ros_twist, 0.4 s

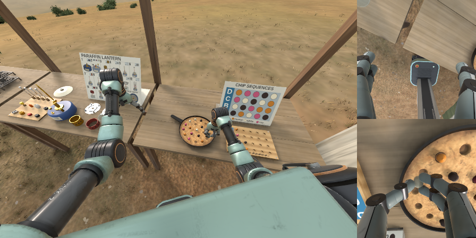R 478 -332 68, 0 0 -100, 41 91 0, 5, tips 0 -11 145, 12 12 147, -12 10 147. L 628 151 267, 0 0 -100, 0 -100 0, 126, tips 0 75 145, 12 -74 147, -12 -74 147. Base. Camera 128 -18 793, 59 -14 -79, -23 -97 0

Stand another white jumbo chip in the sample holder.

right_twist: {linear: {x: -0.035, y: -0.195, z: 0.037}, angular: {x: 0.00, y: 0.00, z: 0.00}}
right_gripper: {position: 0.000}
right_thumb: {thumb_x: 0.000, thumb_y: 0.000, thumb_z: 0.000}
right_index: {index_x: 0.000, index_y: 0.000, index_z: 0.000}
right_middle: {middle_x: 0.000, middle_y: 0.000, middle_z: 0.000}
left_twist: {linear: {x: 0.000, y: -0.001, z: 0.000}, angular: {x: 0.00, y: 0.00, z: 0.00}}
left_gripper: {position: 0.126}
left_thumb: {thumb_x: 0.000, thumb_y: 0.000, thumb_z: 0.000}
left_index: {index_x: 0.000, index_y: 0.000, index_z: 0.000}
left_middle: {middle_x: 0.000, middle_y: 0.000, middle_z: 0.000}
cmd_vel: {linear: {x: 0.000, y: 0.000}, angular: {z: 0.000}}
